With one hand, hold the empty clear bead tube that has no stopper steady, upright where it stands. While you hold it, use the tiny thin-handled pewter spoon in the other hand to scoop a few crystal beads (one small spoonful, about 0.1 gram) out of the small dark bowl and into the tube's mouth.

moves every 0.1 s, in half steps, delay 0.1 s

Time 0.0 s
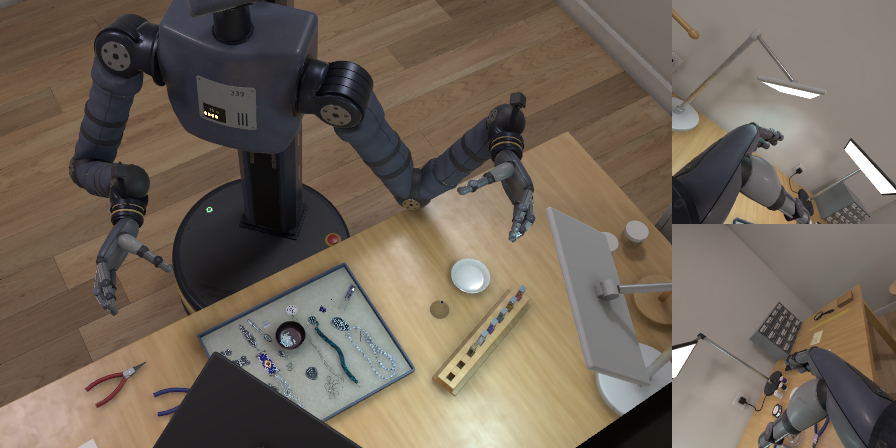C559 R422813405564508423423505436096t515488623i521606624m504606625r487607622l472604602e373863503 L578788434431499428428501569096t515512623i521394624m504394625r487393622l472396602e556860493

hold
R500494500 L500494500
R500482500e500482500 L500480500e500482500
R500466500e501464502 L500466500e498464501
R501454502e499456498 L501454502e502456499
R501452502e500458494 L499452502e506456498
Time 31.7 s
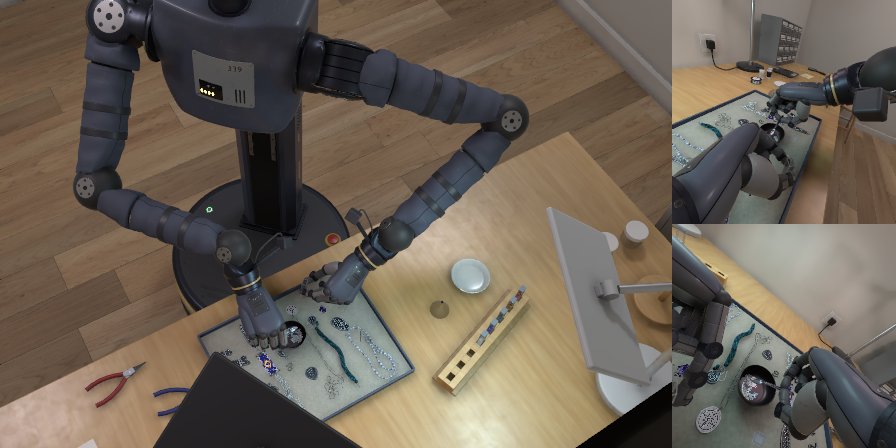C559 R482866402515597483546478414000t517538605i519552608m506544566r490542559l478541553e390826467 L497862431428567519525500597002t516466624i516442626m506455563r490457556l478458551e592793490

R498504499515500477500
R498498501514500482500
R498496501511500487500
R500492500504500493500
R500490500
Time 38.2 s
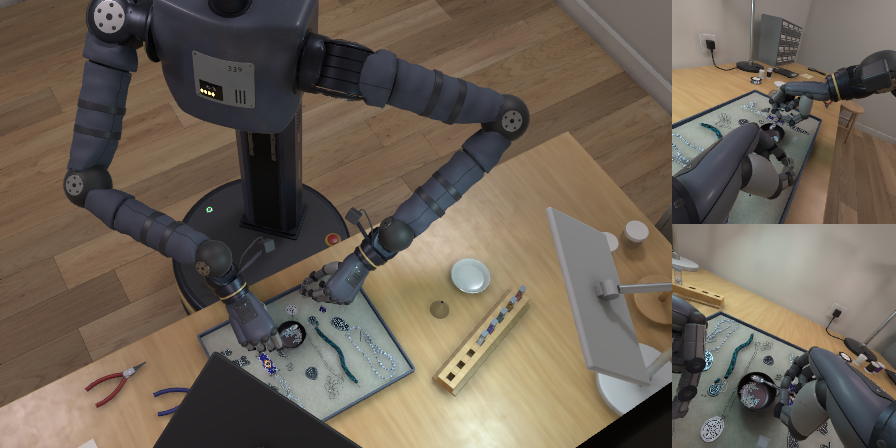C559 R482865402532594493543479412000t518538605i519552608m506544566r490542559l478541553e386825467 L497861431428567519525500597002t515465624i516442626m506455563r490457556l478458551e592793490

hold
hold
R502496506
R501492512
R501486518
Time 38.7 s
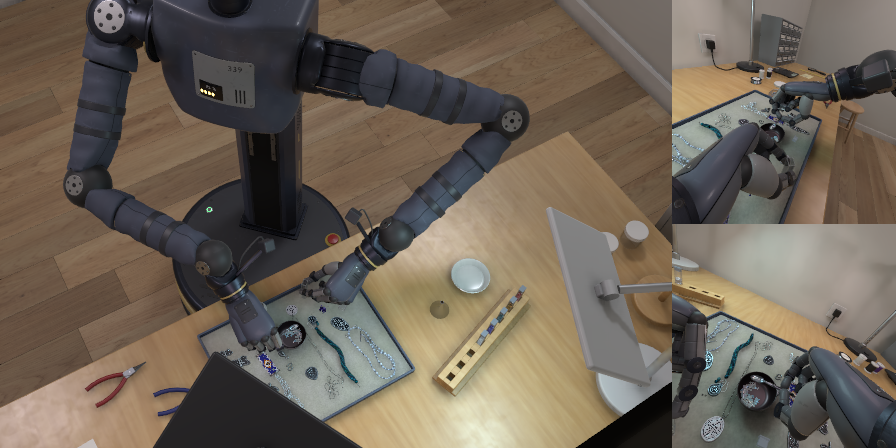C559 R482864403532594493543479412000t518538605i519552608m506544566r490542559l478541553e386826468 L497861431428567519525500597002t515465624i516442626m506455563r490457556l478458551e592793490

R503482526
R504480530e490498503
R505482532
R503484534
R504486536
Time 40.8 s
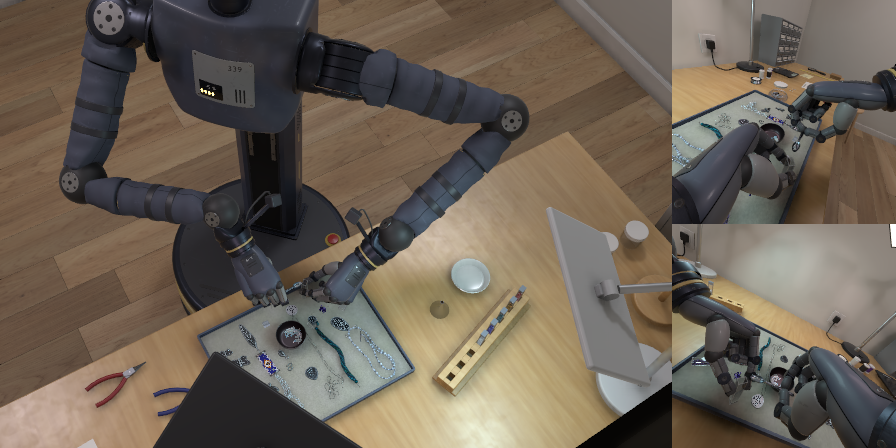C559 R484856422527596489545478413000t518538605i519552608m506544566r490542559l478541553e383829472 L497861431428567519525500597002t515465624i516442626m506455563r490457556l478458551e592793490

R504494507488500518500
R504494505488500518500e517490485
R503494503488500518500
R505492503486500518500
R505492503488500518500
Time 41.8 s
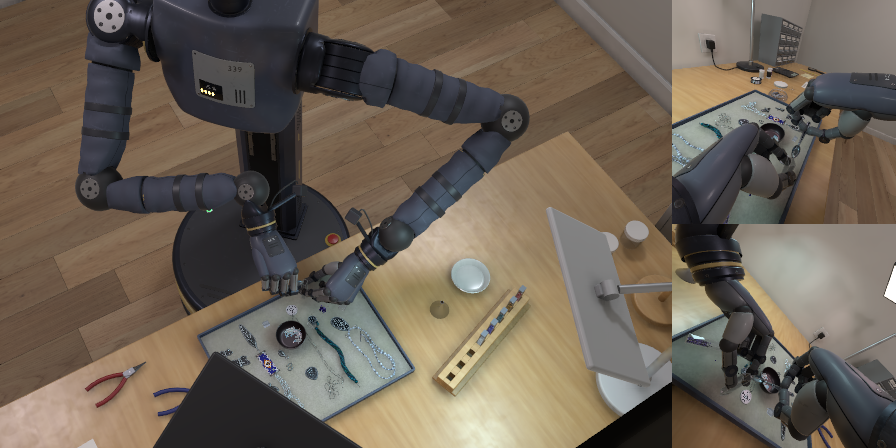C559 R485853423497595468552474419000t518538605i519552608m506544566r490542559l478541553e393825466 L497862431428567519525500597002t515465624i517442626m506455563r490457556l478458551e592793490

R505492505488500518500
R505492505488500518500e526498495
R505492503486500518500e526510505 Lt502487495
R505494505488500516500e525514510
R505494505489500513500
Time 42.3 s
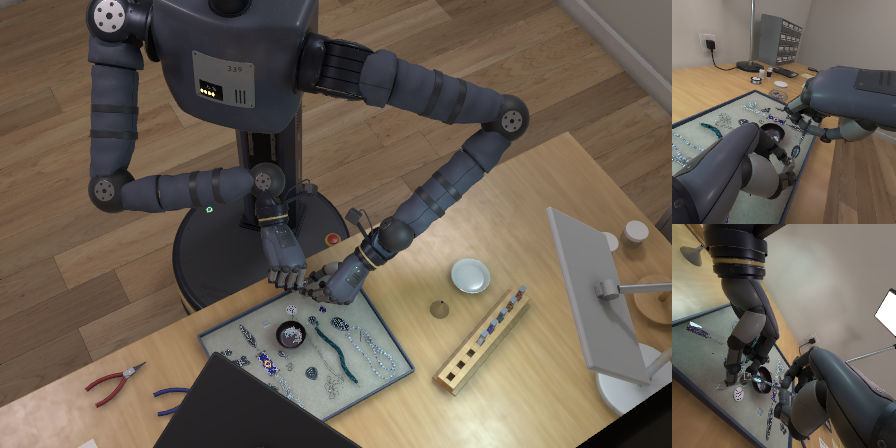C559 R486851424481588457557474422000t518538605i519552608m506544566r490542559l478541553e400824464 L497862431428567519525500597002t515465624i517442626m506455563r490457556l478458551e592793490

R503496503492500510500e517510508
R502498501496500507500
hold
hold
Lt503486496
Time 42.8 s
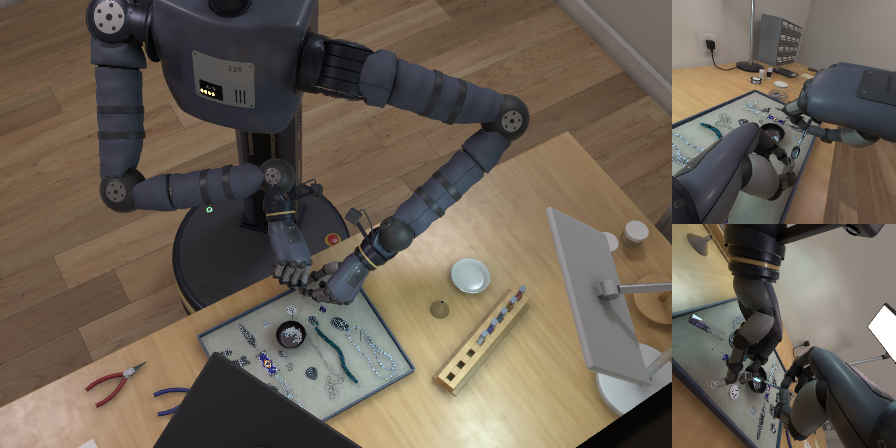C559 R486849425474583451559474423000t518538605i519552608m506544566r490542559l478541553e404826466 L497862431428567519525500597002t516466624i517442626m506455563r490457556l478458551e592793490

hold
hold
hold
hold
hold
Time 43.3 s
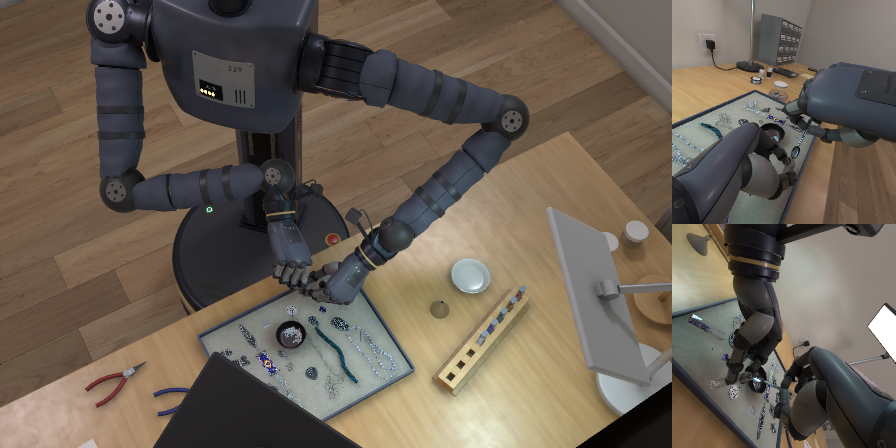C559 R486849424474583452559474423000t518538605i519552608m506544566r490542559l478541553e404826466 L497862431428567519525500597002t517466624i517442626m506455563r490457556l478458551e592793490

hold
hold
R493498498503500495500
R488496493506500490500
R482494488510500485500
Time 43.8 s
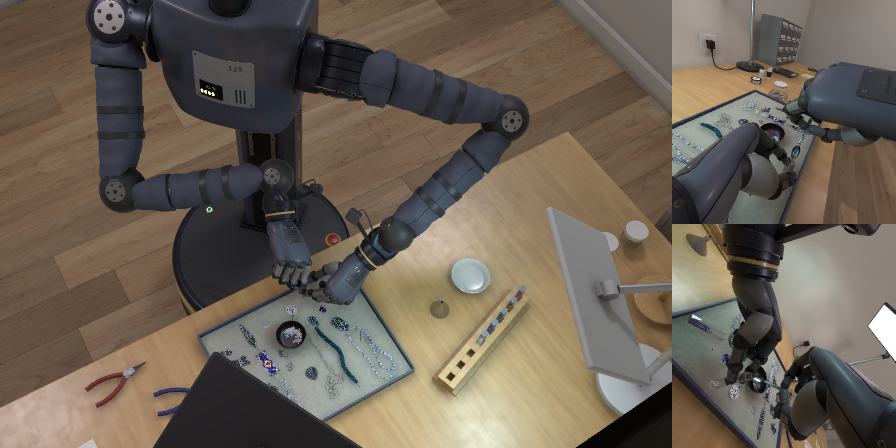C559 R486849424475584452559474423000t518538605i519552608m506544566r490542559l478541553e403826466 L497862431428567519525500597002t517466624i517442626m506455563r490457556l478458551e592793490

R477494485514502482500
R479498485513508480500e470500504
R482504488509514481500e481494497
R485506490505522486500e496500501
R488508493503526489500e508510508
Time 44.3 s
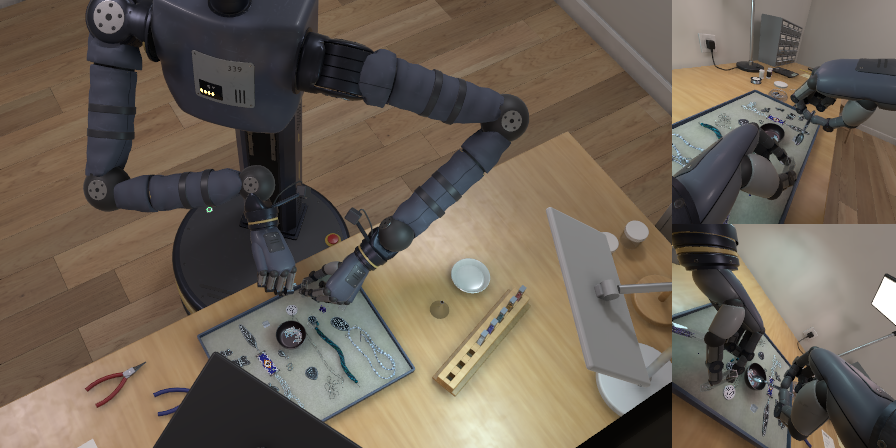C559 R481849421487592462549473417000t518538605i519552608m506544566r490542559l478541553e396826467 L497862431428567519525500597002t517466624i517442626m506455563r490457556l478458551e592793490

R490508494503528487500e511504503
R490508492503528489500e511496495
R492508492503528489500e514500498 L500492500
R492510494503528489500 L500482500
R491510496503528489500 L500470500
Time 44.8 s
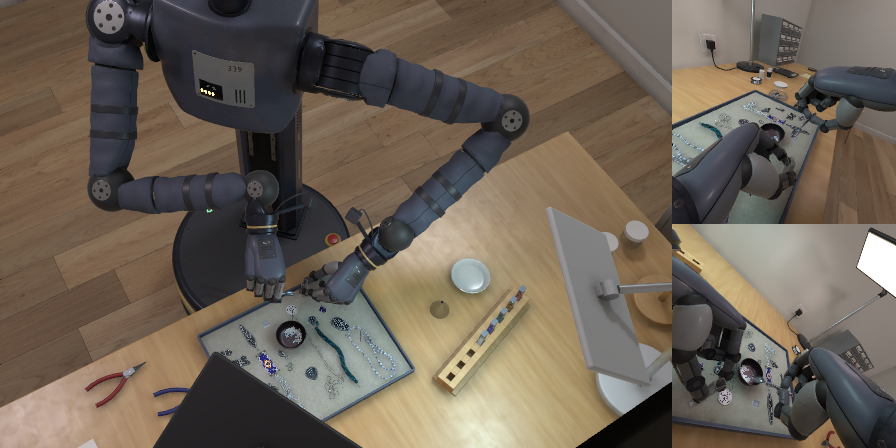C559 R478852419489594468523471407000t518538605i519552608m506544566r490542559l478541553e398827467 L497861431428567519525500597002t517466624i517442626m506455563r490457556l478458551e593792489

R491510496501528489500e513504503 L500464500
R490510494501528489500e511494493 L502464499
R492510494503526489500e512498499 L506470498502498501500e505496526
R495510495504524491500e514506506 L514480496502490499500e504506536
R495506497502520491500e512506505 L519488495500482500500e503516549
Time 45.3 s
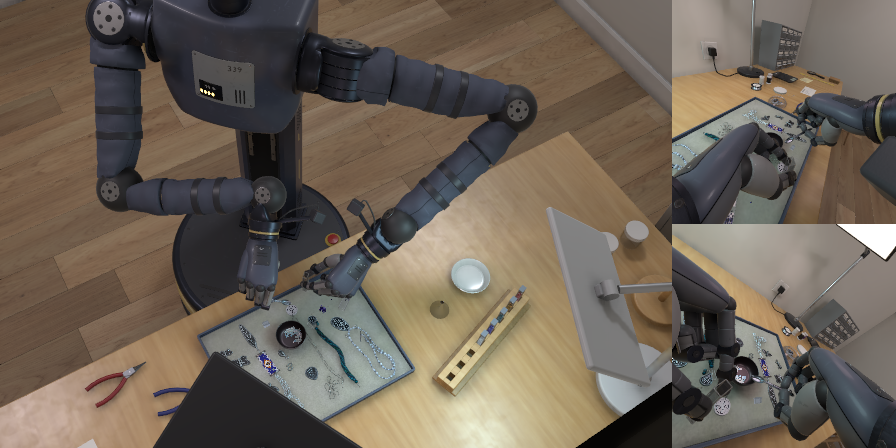C559 R476855418492596474494473404000t518538605i519552608m506544566r490542559l478541553e402829468 L498852430428567519525499597002t517466624i517442626m506455563r490457556l478458551e594784490

R495506497500518492500e508500498 L521492494498476501500e495544572
R493508496502522491500e509494494 L528496490500472500500e483572598
R492508494503526489500e512496497 L536500488500466500500e469586606
R492510494503528489500e512498499 L540500487500464500500e457582599
R491512496503528489500e511494495 L540500487500464500500
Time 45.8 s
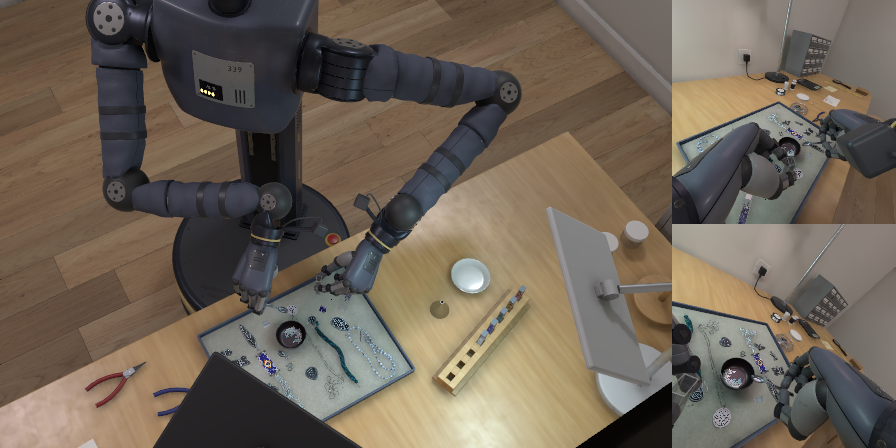C559 R474857416496597477468477408000t518538605i519552608m506544566r490542559l478541553e406829468 L507851427426567498497500600002t517466624i517442626m506455563r490457556l478458551e588803517

R490510494503528489500e508490492 L538500486500464500500
R492510494503528489500e508488490 L538498486500464500500
R492510494503528489500e508488490 L538498488500466500500
R491510496503528489500e506490492 L538500488500466500500
R493512496503526489500e506490492 L536500488500464500500
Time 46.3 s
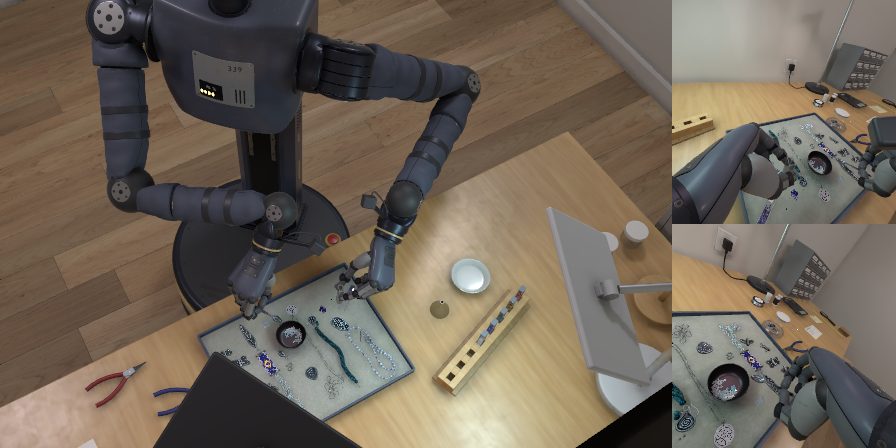C559 R472860415501598480442485420000t518538605i519552608m506544566r490542559l478541553e408826466 L518850422430567473464499593002t517466624i517442626m506455563r490457556l478458551e572820533

R493514496503526489500e506490492 L536500488500464500500
R493514496503528489500e509490494 L536500486499464498500
R495516495503528489500e507492496 L536498486499464498500
R495522495502518491500e504498499 L536500488500464500500
R495526497501508496500 L536500488502464499500
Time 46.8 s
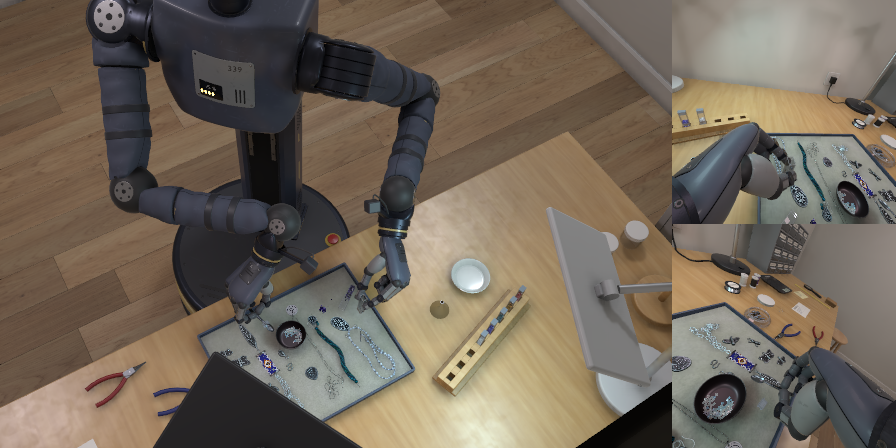C559 R470865414507598482423494437000t518538605i519552608m506544566r490542559l478541553e410824464 L529850417444567451434500575002t517466624i517442626m506455563r490457556l478458551e552835538

R498530499 L534500487502466499500e445538488
R500534500 L534500487500466500500e462528483
R500530500 L534500487500464500500e470524481
R500522500 L534500487499464498500e475524476
R500514500 L534500487499464498500e479522470
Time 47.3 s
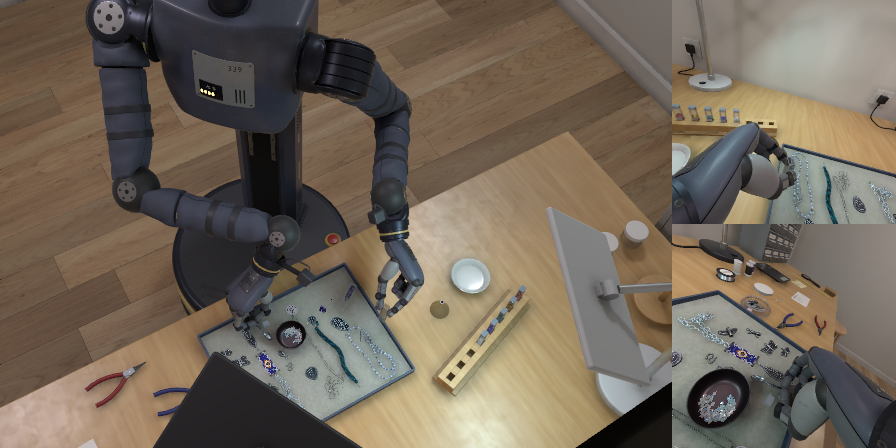C559 R470873414508598482422495438000t518538605i519552608m506544566r490542559l478541553e411826466 L539850413463567435413499549002t517466624i517442626m506455563r490457556l478458551e541843533

R500508500t500501500i500497498 L534500487500464500500e484522465
L534498487502464499500e488520462
L534500487502464499500e493516458
L534500487500464500500e498514455
L534500487500464500500e499516452
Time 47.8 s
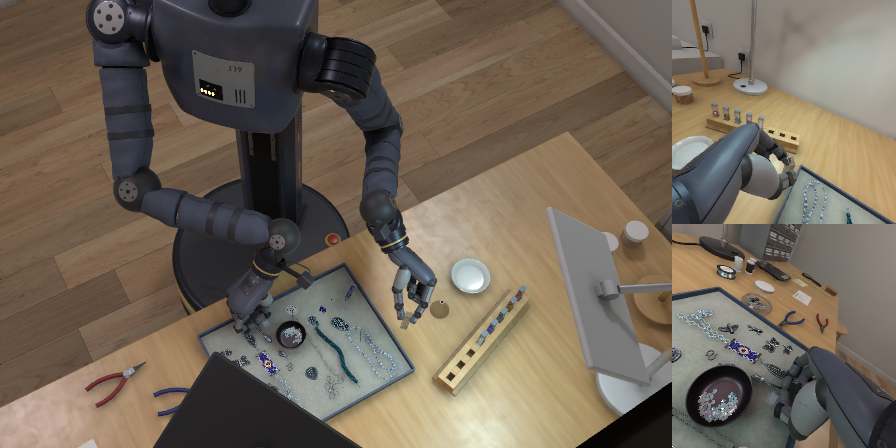C559 R470874414508598482422495438000t518538605i519552608m506544566r490542559l478541553e411827466 L549850410485567427402499519002t517466624i517442626m506455563r490457556l478458551e538847525

L534498487499464498500e490518449
L533498485501466498500e489514445
L531500485502466499500e487512444
L532500487500464500500e492510442
L530500488499464498500e491508444
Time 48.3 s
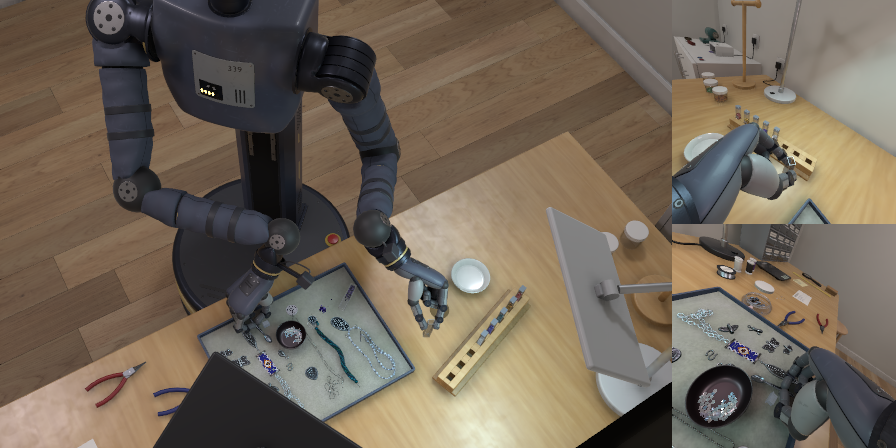C559 R470874414508598482422495438000t518538605i519552608m506544566r490542559l478541553e411827466 L559850406511567427401500486002t517466624i517442626m506455563r490457556l478458551e536851511

L527498486500466492500e483506447
L523500485499468488500e480506449
L521502486498468484500t501487496i501515494e481504453
L522502488499468482500e483502455
L522500488499470482500e485500452
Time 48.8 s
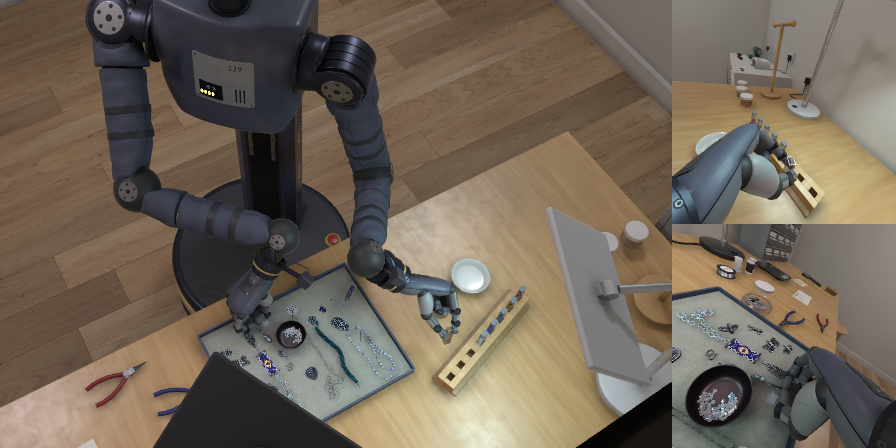C559 R470874414508598482422495438000t518538605i519552608m506544566r490542559l478541553e411827467 L569850402542563435413509452002t517466624i516442626m506455563r490457556l478458551e531853494

L519502486498470484500e487498452
L519502486498470484500e486496450
L519500486500472484500e479496452
L517500487498474484500e478494456
L512500492499480488500
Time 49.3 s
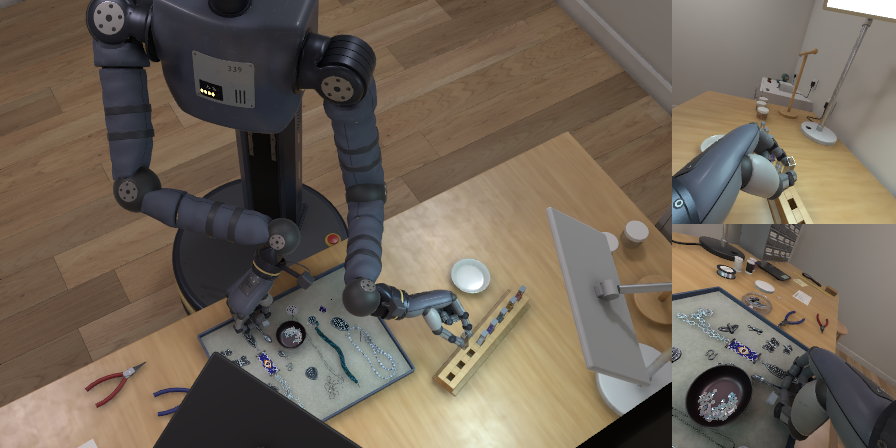C559 R470875414508598482422495438000t518538605i519552608m506544566r490542559l478541553e411827466 L575850399566554448430520431002t517466624i516443626m506455563r490457556l478458551e528853483

L509500495500488494500
hold
L502500499
L500500500500500500500
hold
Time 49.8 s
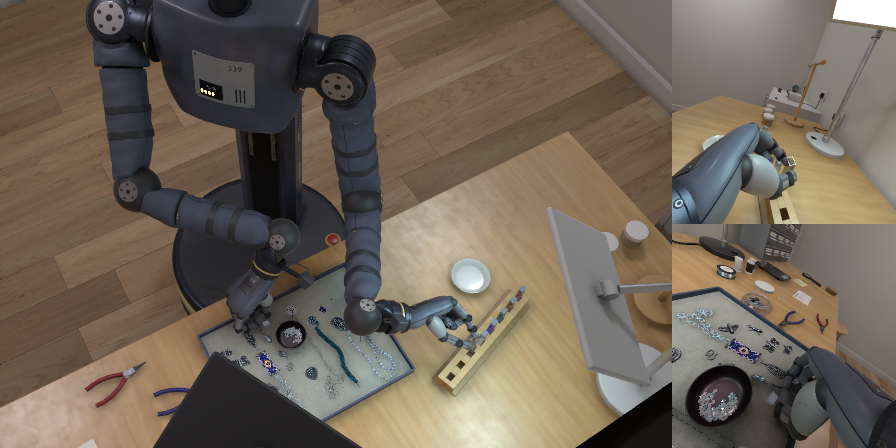C559 R470875414508598482422495438000t518538605i519552608m506544566r490542559l478541553e411827466 L577850398574550455439524424002t517466624i516443626m506455563r490457556l478458551e526851478

hold
hold
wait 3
Ri500499499 L498506501502500493500t500487496
Rt501500500i500499500 L495514504506500486500
Rt500498500i500502500 L493518504509502481500
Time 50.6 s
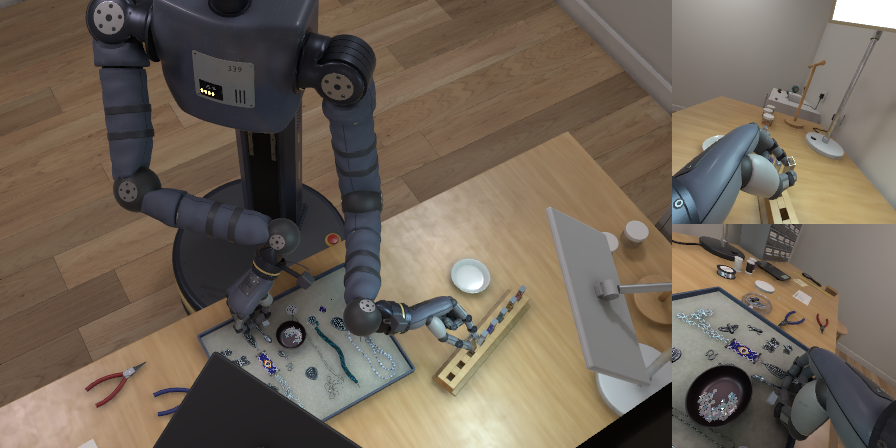C559 R470875414508598482422495438000t518538605i519552608m506544566r490542559l478541553e411827466 L577850398575549456440525424002t517466624i516443626m506455563r490457556l478458551e526851478

Rt500497501i500503500 L492518502509502479500
Rt500495501i500504500 L494518502506502484500
Rt500498500i499506500m500500502r500500502l500500502 L498520501
Rm500498504r500500503l501499504 L498516501501500498500
Rt500501500m500500506r500500504 L498512501
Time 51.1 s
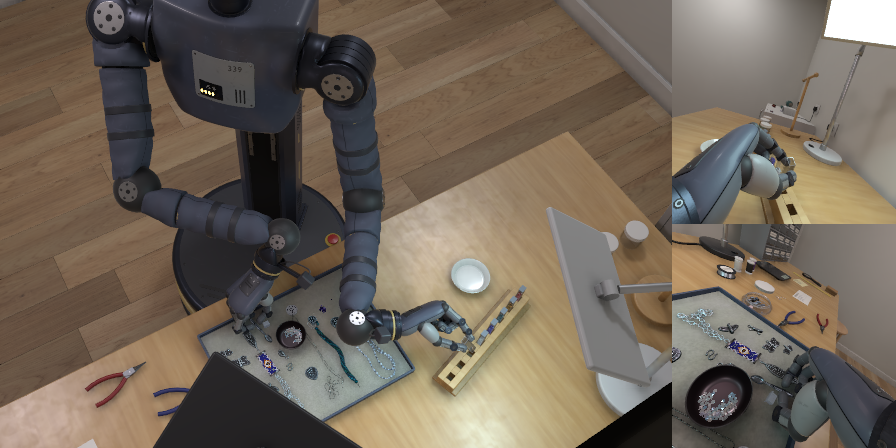C559 R470875414508598482422495438002t518534606i519557608m506544566r490542559l478541553e411827466 L576855399581540458443539427002t516466624i516443626m506455563r490457556l478458551e527852480

Rm500500505l500500502 L498508499
Rm500501504r500500502l500500502
Rr500500502 L498506499
L497506497
Rm500500501l501500501 L495506497
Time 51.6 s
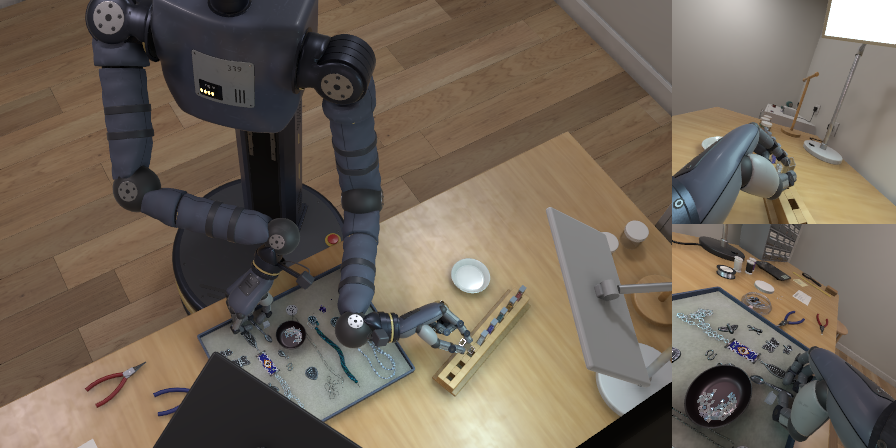C559 R470874414508598482422495438002t518534606i518560608m506543573r490542564l478540558e411827467 L575857398582539458444539427002t516466624i516443626m506455563r490457556l478458551e526852479

Rr500499501 L496506499499500502500
Rl500499501 L500506500498500507500
Rr500499501 L504504501497498513500
L508504500497496519500
L513506501496496524500
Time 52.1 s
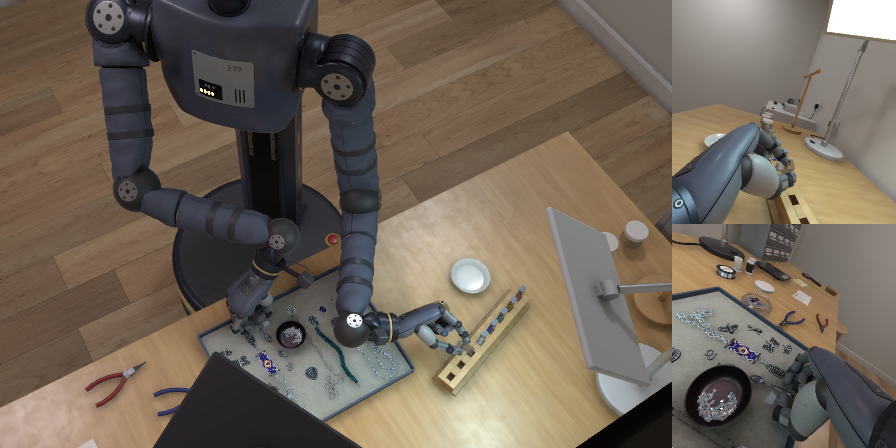C559 R470874414508598482422495438002t518534606i518560608m506543574r490540566l478539559e411827467 L575857398580543458442534426003t515467625i516443626m506455563r490457556l478458551e525852479

Rl501500500 L515508502495496526500
L518510504495496528500
L518514504496498530500
L517518502496498532500t499485496i502513496
L516512500495498528500
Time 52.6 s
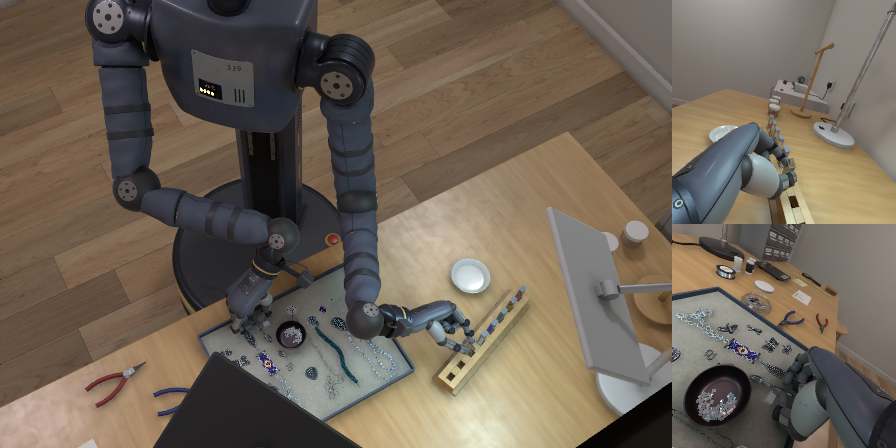C559 R470875414508598482422495438002t518534606i518560608m506543574r490540566l479539560e411827466 L578858399568559457438515423003t516467625i516443625m506455563r490457556l478458551e523852477

L513510503496498524500
L507516504500500515500
L505522505
R502502499 L505522503
hold
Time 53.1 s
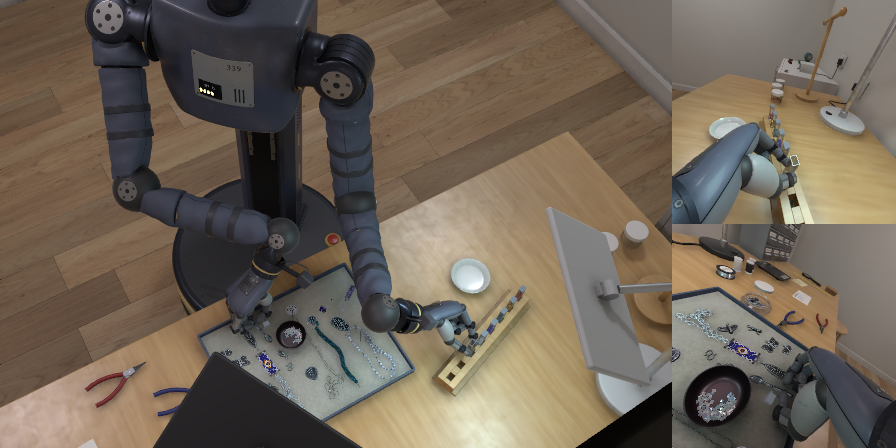C559 R470875414508598482422495438002t518534606i518560608m506543574r490540566l479539560e411827467 L580861399560567456437505422003t515468625i516444626m506455563r490457556l478458551e523852477

hold
hold
hold
hold
L501506502
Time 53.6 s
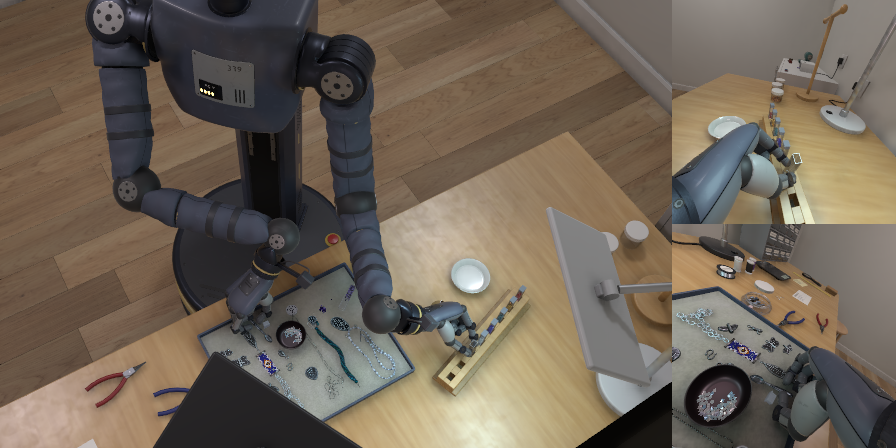C559 R470875414508598482422495438002t518534606i518560608m506543574r490540566l479539560e411827467 L580861399560567456437505422003t515468625i516444626m506455563r490457556l478458551e523851477

hold
hold
hold
hold
Lt502484495i502511496
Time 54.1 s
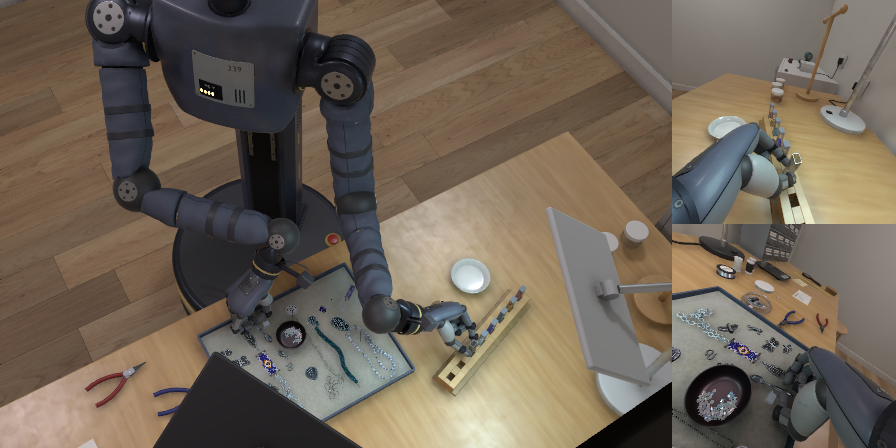C559 R470875414508598482422495438002t518534606i518560608m506543574r490540566l479539560e411827467 L580861399560567456437505422003t515468625i516444626m506455563r490457556l478458551e523852477

hold
L501504502
L501502502
L500500500
L499498498
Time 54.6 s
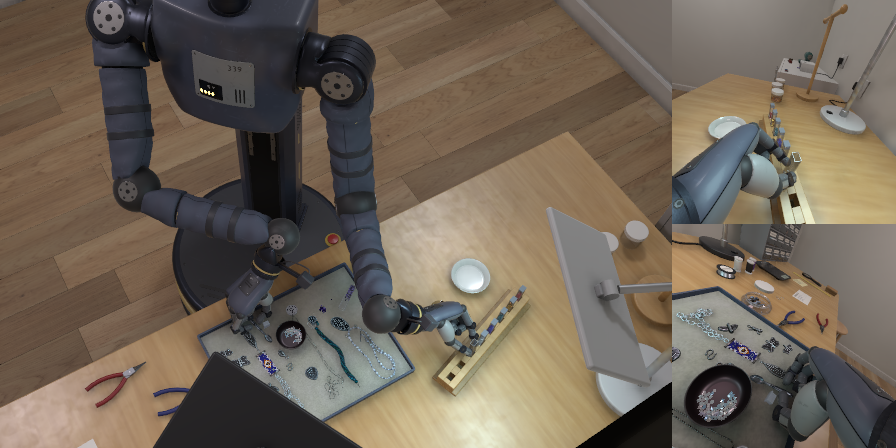C559 R470875414508598482422495438002t518534606i518560608m506543574r490540566l479539560e411827467 L580861399560567456437505422003t516467625i516443626m506455563r490457556l478458551e523852477

L499498498
L500498500e508500500
hold
hold
hold
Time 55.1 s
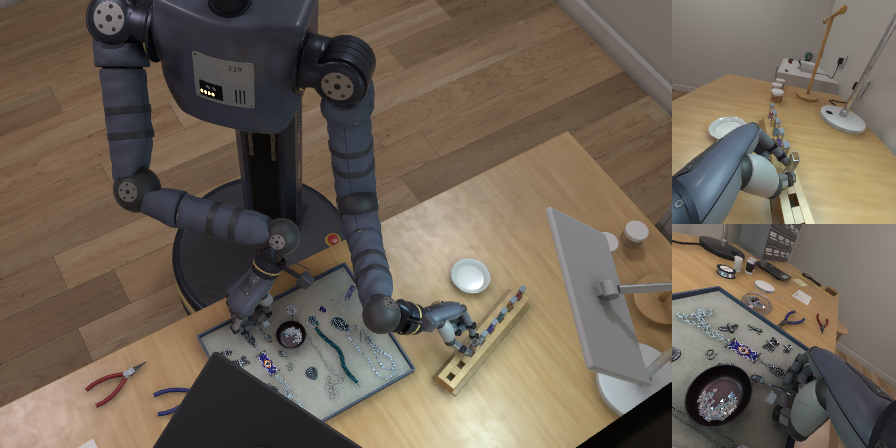C559 R470875414508598482422495438002t518534606i518560608m506543574r490540566l479539560e411827467 L580861399560567457437505422003t515467625i516443626m506455563r490457556l478458551e524852476

L499498498
L499498496
L497500497498500501500
hold
L499500498497500503500
L500502500
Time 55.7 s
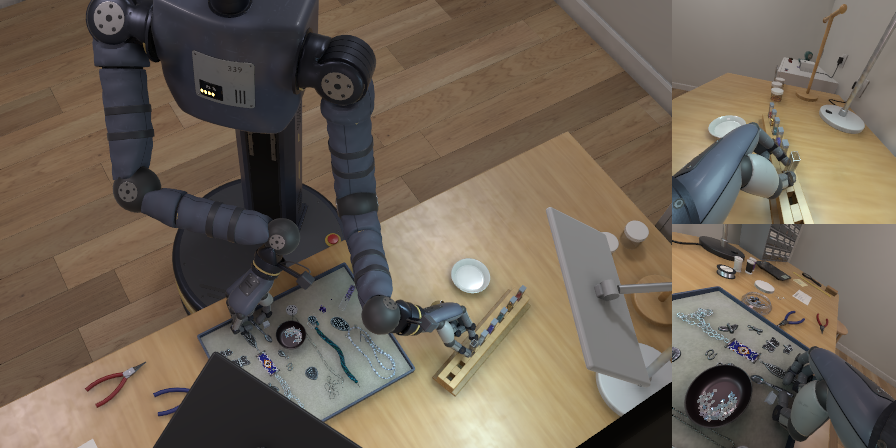C559 R470875414508598482422495438002t518534606i518560608m506543574r490540566l479539560e411827466 L580861398559567456437504422003t515466625i516443626m506455563r490457556l478458551e523851476

L500504500497500503500
L501504502495500505500
L501504502495500505500
L501506502497500503500t503485494
hold
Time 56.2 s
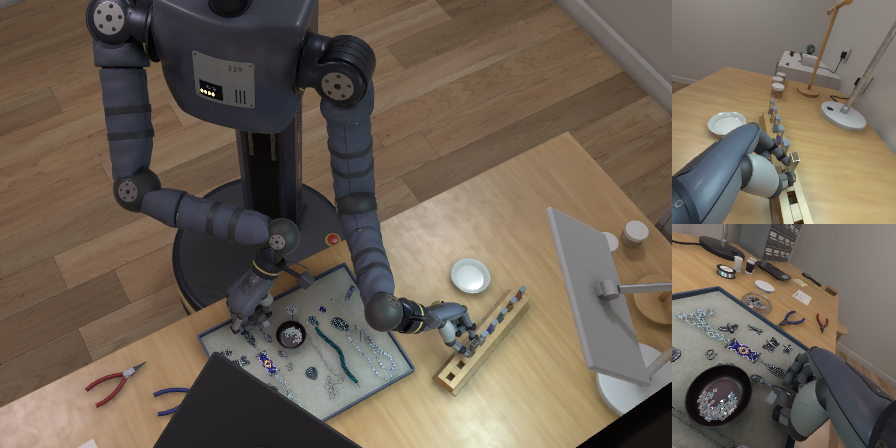C559 R470875414508598482422495438002t518534606i518560608m506543574r490540566l479539560e411827467 L580862399557568453437499422002t515466625i516442626m506455563r490457556l478458551e523852477

hold
hold
hold
hold
L500502500
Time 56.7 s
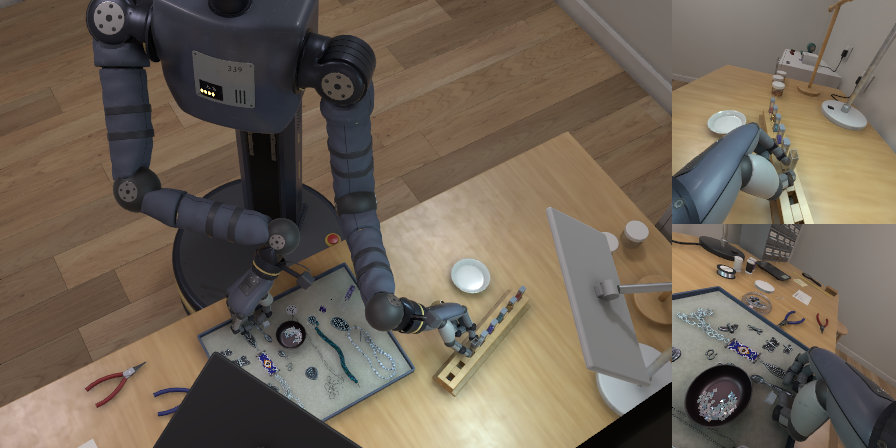C559 R470875414508598482422495438002t518534606i518560608m506543574r490540566l479539560e411827467 L580862399557568453437498422002t516465624i516442626m506455563r490457556l478458551e523852477

L500506500
L500508500
L500510500
L499510502
L499508502
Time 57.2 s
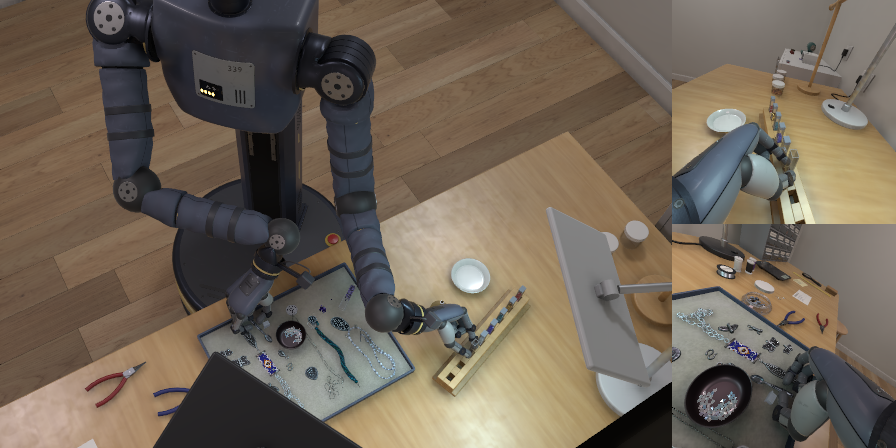C559 R470875414508598482422495438002t518534606i518560608m506543574r490540566l479539560e411827467 L580864399557568453437498422002t516465624i516442626m506455563r490457556l478458551e522852477

L500504500
Lt501490497i501511496
L499502498t500497499i500504499
Lt500501500i500499500
L498502499t500502500i500498500
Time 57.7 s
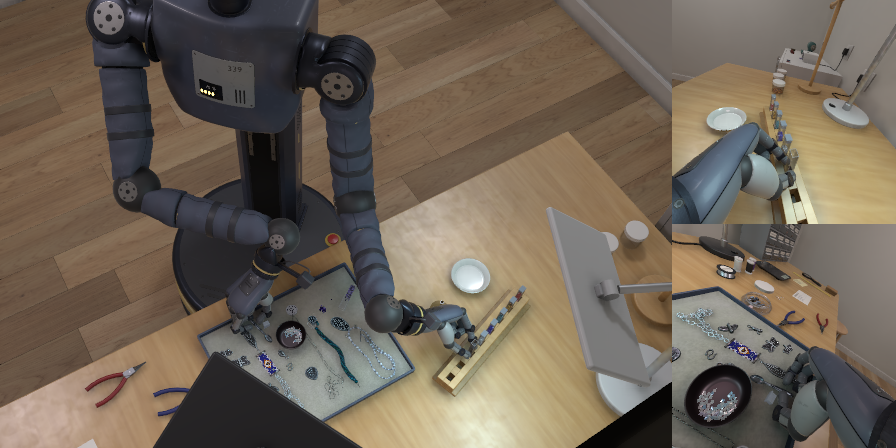C559 R470875414508598482422495438002t518534606i518560608m506543574r490540566l479539560e411827467 L580865399557568453437498422003t516466624i516442626m506455563r490457556l478458551e522852478

Lt500502500i500496500
Lt500503500i499495500
hold
Li499495500
Lt500499500
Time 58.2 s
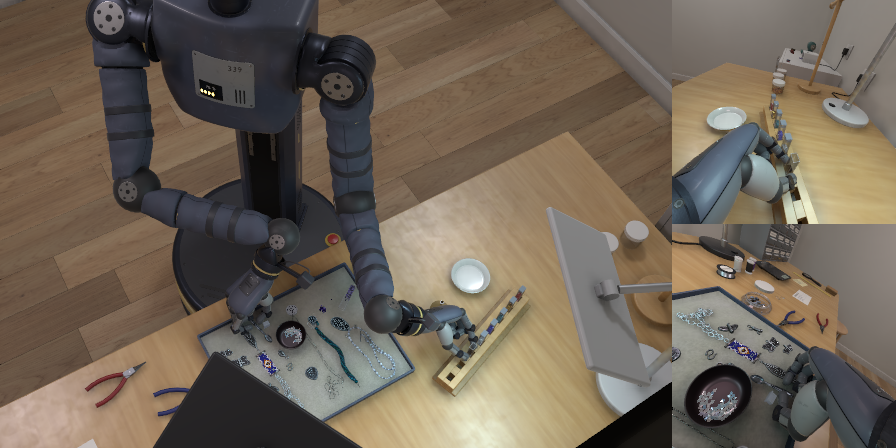C559 R470875414508598482422495438002t518534606i518560608m506543574r490540566l479539560e411827467 L579865399557568453437498422009t515470624i516438626m506455563r490457556l478458551e522852477

L500502500
L499502498i499496501
Lt500498500
Lt500499500
hold
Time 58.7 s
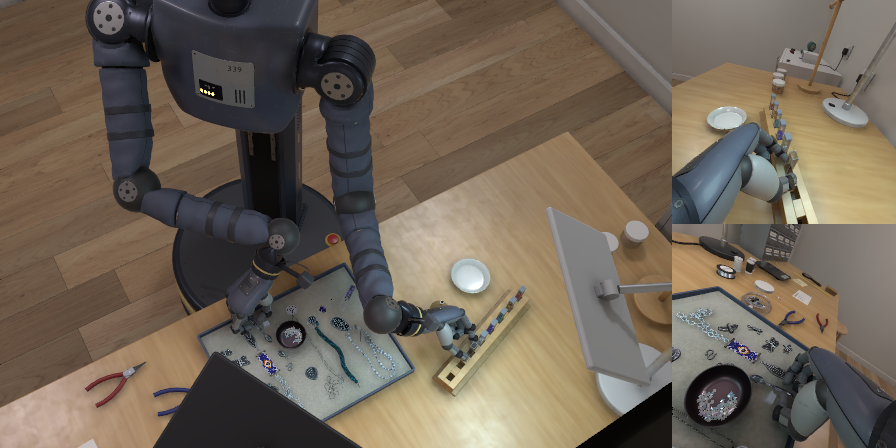C559 R470875414508598482422495438002t518534606i518560608m506543574r490540566l479539560e411827467 L579865398557568453437498422008t516468624i515436626m506455563r490457556l478458551e522852477

hold
R500492500 L497496505
R500484500 L490486509
R500474500 L483476513i500498500m500500501r500500501l500500501
R498466501 L480468518t500501500i500501499m500502504r500502504
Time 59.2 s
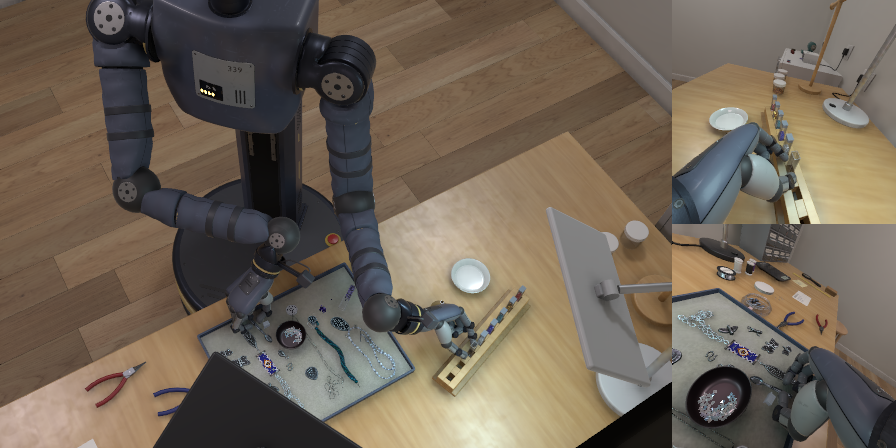C559 R470872414508598482422495438002t518534606i518560608m506543574r490540566l479539560e410826466 L578863400556568453437498422009t516468624i515434626m506455563r490457556l478458551e521852478

R495458504 L479462520i500502499m500503506r500501503l501502505
R490454509e485476481 L475458521i500503499m500501505r500502506l500501503
R485450514e475460469 L473450522t500501500i500502500m500500503r500501505l501503504e497500503
R482446517e470450465 L473444522m500500502r500501505l501502503e499500498
R480448518e469434457 L475444521m500500502r500500502e498500494
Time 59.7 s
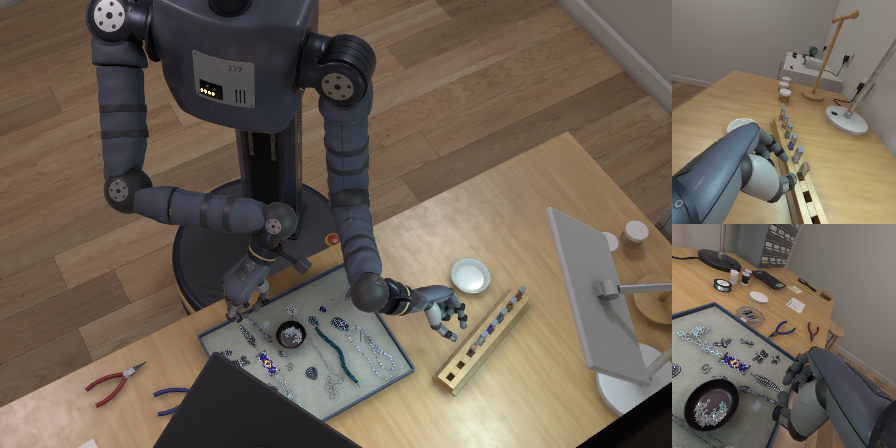C559 R468860416508598481422495438002t518534606i518560608m506543574r490540566l479539560e405818460 L571851406556568453437498422008t515469624i515435625m506457569r490460563l479461556e519853480

R480452518e471420456 L476448519m500500502r500500502e496498493
R485464512e481436468 L483462515m500500502l500499501e498498492
R490478509e489460482 L490478509m500500502
R495490505e496482493 L495488504m500500502
R500496500 Lm500500502l500500501
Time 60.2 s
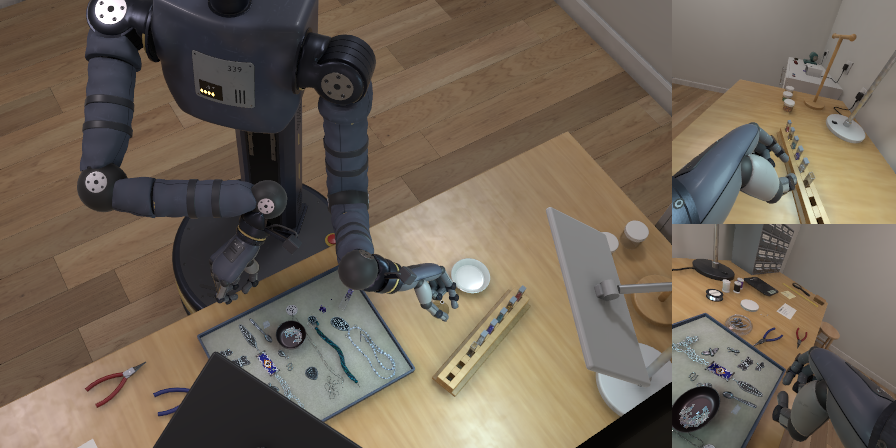C559 R464850420508598481422495438002t518534606i518560608m506543574r490540566l479539560e400805453 L566841410556568453437498422008t515470624i515436626m507457572r490460566l479461559e519853479

Lm500499502
R500500500
hold
hold
hold
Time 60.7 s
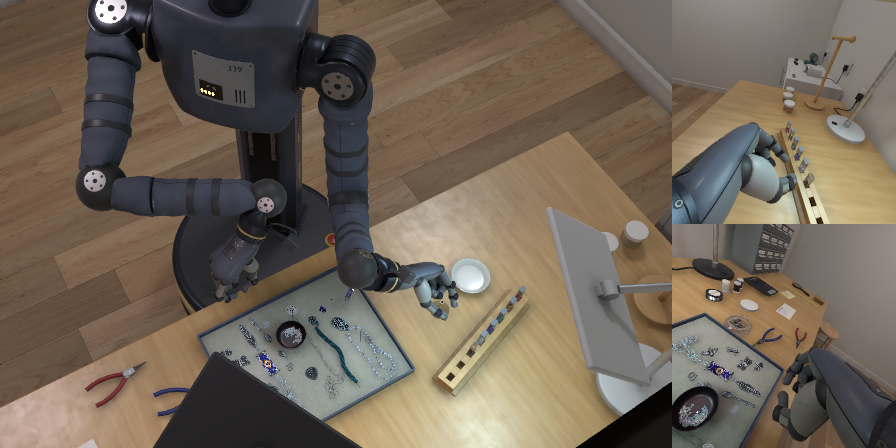C559 R464850420508598482422495438002t518534606i518560608m506543574r490540566l479539560e400804453 L566840410557568453437498422008t515470624i515436626m507457574r490460566l479461559e519852478

hold
hold
hold
hold
hold
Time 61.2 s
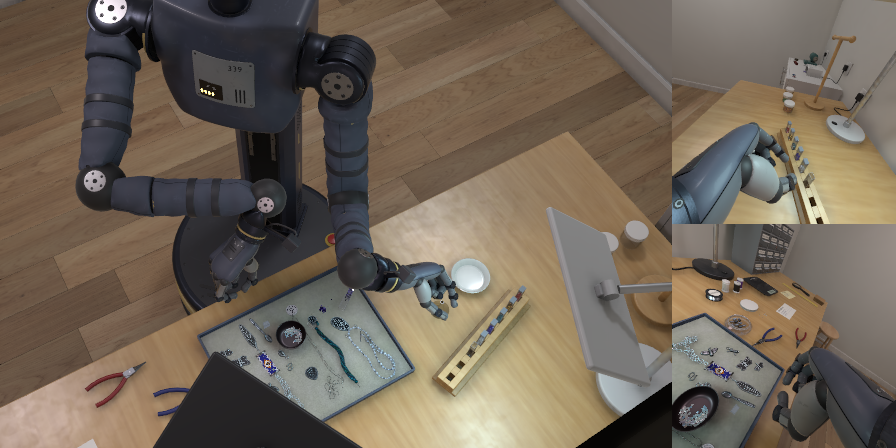C559 R464850420508598482422495438002t518534606i518560608m506543574r490540566l479539560e400804453 L566840410557568453437498422008t515470624i515436626m507457574r490460566l479461559e519852478

done
